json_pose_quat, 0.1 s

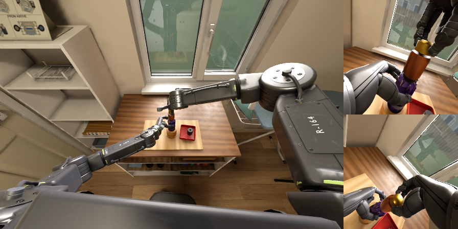R 537 43 269, 0 -1 -100, 97 26 0, 26, tips 12 17 105, 21 56 106, 5 54 105, -8 34 48, -19 35 44. L 536 48 163, 41 -77 -49, -88 -47 0, 40, tips 12 -10 104, 19 -63 105, 4 -63 105, -9 -36 47, -18 -35 42. Base. Head 5 52. Camera 129 8 761, 61 5 -79, 8 -100 0
{"right": {"position": [0.537, 0.043, 0.269], "rotation": [0.002, 0.609, 0.793, -0.002], "gripper": 0.026, "thumb": [0.012, 0.017, 0.105], "index": [0.021, 0.056, 0.106], "middle": [0.005, 0.054, 0.105], "ring": [-0.008, 0.034, 0.048], "little": [-0.019, 0.035, 0.044]}, "left": {"position": [0.536, 0.048, 0.163], "rotation": [0.259, 0.741, -0.446, 0.431], "gripper": 0.040, "thumb": [0.012, -0.010, 0.104], "index": [0.019, -0.063, 0.105], "middle": [0.004, -0.063, 0.105], "ring": [-0.009, -0.036, 0.047], "little": [-0.018, -0.035, 0.042]}, "base": [0.000, 0.000, 0.000], "head": [0.080, 0.906]}

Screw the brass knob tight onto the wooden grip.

{"right": {"position": [0.536, 0.041, 0.269], "rotation": [0.001, 0.390, 0.921, -0.003], "gripper": 0.031, "thumb": [0.012, 0.014, 0.104], "index": [0.021, 0.061, 0.105], "middle": [0.005, 0.060, 0.104], "ring": [-0.008, 0.034, 0.049], "little": [-0.018, 0.035, 0.044]}, "left": {"position": [0.537, 0.046, 0.162], "rotation": [0.260, 0.741, -0.446, 0.430], "gripper": 0.026, "thumb": [0.016, -0.043, 0.096], "index": [0.018, -0.049, 0.102], "middle": [0.004, -0.048, 0.100], "ring": [-0.009, -0.036, 0.046]}}
